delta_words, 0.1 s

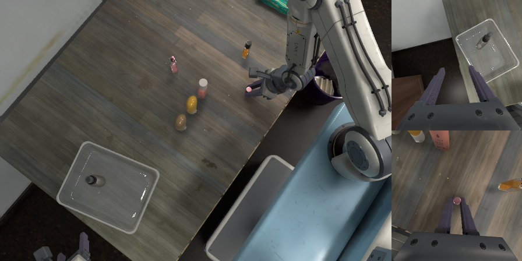R 179 1060 338, -36 92 12, 30 0 95, 16. L -299 884 -120, -29 90 31, 72 0 69, 60. Camera 1804, 0 98 19, 100 0 0

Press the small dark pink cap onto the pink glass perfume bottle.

R left 3 up 27 away 5 ccw 1 close 16
